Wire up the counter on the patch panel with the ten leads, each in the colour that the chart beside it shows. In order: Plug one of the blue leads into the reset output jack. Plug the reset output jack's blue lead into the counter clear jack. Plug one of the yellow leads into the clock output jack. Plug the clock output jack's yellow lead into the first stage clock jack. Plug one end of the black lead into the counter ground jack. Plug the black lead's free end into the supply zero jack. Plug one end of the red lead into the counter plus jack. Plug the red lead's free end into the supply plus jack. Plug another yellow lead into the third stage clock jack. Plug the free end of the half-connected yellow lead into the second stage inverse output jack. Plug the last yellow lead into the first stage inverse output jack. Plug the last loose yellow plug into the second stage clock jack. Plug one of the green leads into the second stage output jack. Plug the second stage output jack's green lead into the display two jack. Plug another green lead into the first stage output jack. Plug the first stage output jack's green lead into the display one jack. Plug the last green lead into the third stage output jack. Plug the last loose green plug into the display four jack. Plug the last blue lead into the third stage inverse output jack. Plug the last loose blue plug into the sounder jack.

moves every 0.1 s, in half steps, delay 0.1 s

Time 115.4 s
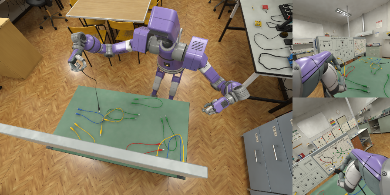C560 R396658394555547431422500438002t516534608i519555608m506546562r490543555e416699479 L579697341435575507556542572010t518471606i517435608m506456574r490460566e630724405

R507398505
R506408504t503515491i503486491
R504420505i503486492
R504448503
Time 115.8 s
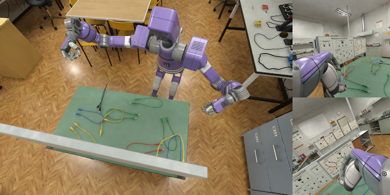C560 R397637395555547431422501438000t517540604i520550605m506546562r490543555e412678481 L579697341435575507556542572010t518471606i517435608m506456574r490460566e630724405

R502480499t503517490i503485490
Rt503518489
Ri503485489
Rt503514492i503488492m500500498r500501499
R499508498t502511492i502491493m500500499r500501500
